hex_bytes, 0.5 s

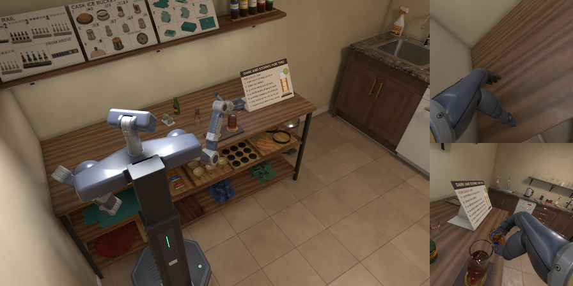R 113 1115 1579, 12 84 53, 85 -37 39, 27, tips 15 25 124, 24 68 126, 6 67 125, -10 43 56, -22 42 51. L -808 1265 1091, 3 100 2, 45 1 -89, 96, tips 15 12 123, 21 -106 124, 4 -106 125, -13 -107 122, -28 -104 102. Base. Camera 1328, -2 67 74, 100 3 0

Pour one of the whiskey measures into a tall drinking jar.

8517CD8216B756362DDE7800800800800800800800800800800800800800800800800800800800800800000800800800800800800800800800800800800800800800800800800
